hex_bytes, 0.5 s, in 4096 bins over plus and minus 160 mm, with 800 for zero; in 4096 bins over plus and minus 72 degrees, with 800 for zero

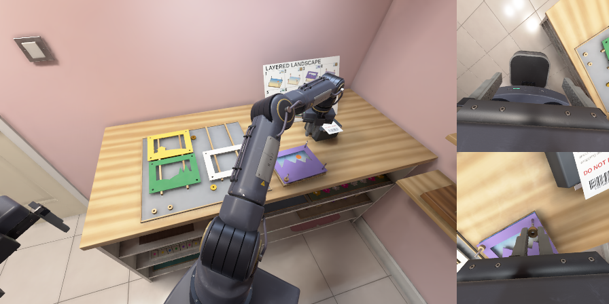R 351 580 633, 0 100 0, 99 0 -11, 16. L -362 400 104, 0 100 0, 43 0 90, 110. Base. Head -64 48. Camera 691, 0 74 67, 100 0 0

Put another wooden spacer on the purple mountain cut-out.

7D87FD8C580E7FD80EFF6800800800800800800000800800800800800
